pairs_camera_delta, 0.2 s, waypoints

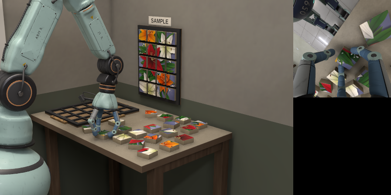R -167 129 1542, -14 99 9, 63 2 78, 49, tips 0 -29 145, 31 15 146, -31 15 146. Base. Camera 542, -1 -97 -26

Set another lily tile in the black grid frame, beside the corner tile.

position x=+0 y=+0 z=+0 grip=-16 thumb thumb_x=+0 thumb_y=+1 thumb_z=+0 index index_x=-8 index_y=-2 index_z=-2 middle middle_x=+8 middle_y=-2 middle_z=-2
